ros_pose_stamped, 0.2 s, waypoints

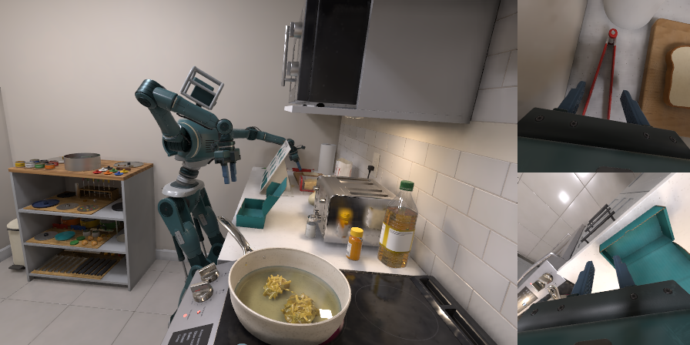R 376 -389 180, 17 -4 -98, 26 97 1, 36. L 537 666 36, 42 16 -89, 23 -97 -7, 64. Base. Camera 743 -1353 470, -25 94 -24, 96 27 6
right_pose: {position: {x: 0.3762, y: -0.3887, z: 0.1795}, orientation: {x: 0.130, y: 0.987, z: -0.009, w: 0.088}}
right_gripper: {position: 0.0356}
left_pose: {position: {x: 0.5373, y: 0.6659, z: 0.0357}, orientation: {x: -0.967, y: -0.105, z: -0.225, w: 0.058}}
left_gripper: {position: 0.0642}
base: {forward: 0.0000, left: 0.0000, turn_left: 0.000}

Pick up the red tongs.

right_pose: {position: {x: 0.3761, y: -0.3887, z: 0.1796}, orientation: {x: 0.130, y: 0.987, z: -0.009, w: 0.088}}
left_pose: {position: {x: 0.5391, y: 0.6673, z: 0.0217}, orientation: {x: -0.967, y: -0.103, z: -0.225, w: 0.060}}
base: {forward: 0.0000, left: -0.0001, turn_left: 0.000}
